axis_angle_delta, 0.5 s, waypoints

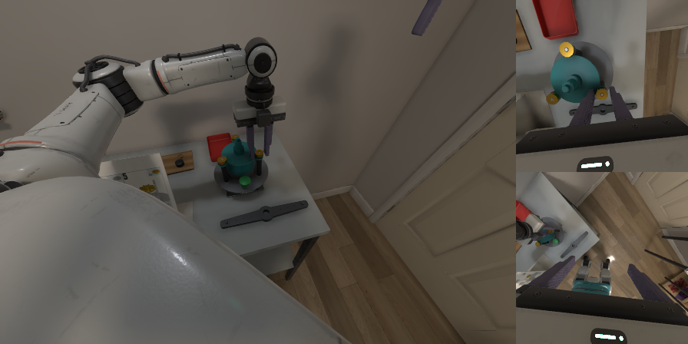R 439 -31 1335, 0 0 -100, 0 -100 0, 128. L 474 278 998, 0 0 -100, 79 -62 0, 37. Base. Head 35 48. Camera 135 45 1363, 55 38 -74, 57 -82 0

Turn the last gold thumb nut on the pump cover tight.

right position: 0.0 0.0 0.0
left position: 0.0 0.0 0.0; rotation: -0.01 0.00 1.00 55.2; gripper: 1.4
base: 0.0 0.0 0.0
head: -0.1 0.0
